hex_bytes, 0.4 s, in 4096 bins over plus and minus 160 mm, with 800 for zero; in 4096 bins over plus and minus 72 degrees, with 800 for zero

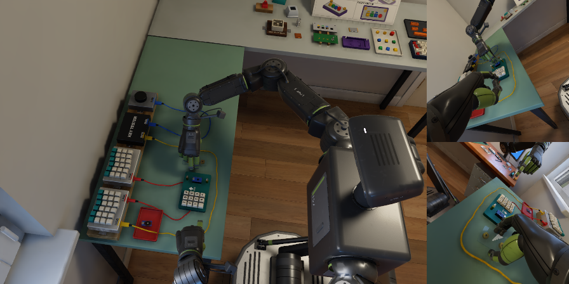R -20 1122 653, 1 100 -3, -7 -3 -100, 41, tips 15 19 124, 24 75 125, 7 75 125, -10 40 65, -21 39 59. L -7 1052 316, 0 99 15, 4 15 -99, 0, tips 33 -78 94, 29 -110 121, 6 -40 64, -10 -38 59, -22 -38 55. Base. Camera 1140, 4 84 55, 100 -4 0

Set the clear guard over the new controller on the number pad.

8028126A6800800800BD97FE87D7F17F57AC7EF8017B57E68017F57BE80A8017D7800800800800800800FFF800800800800800800800800800800800800800800800800800800
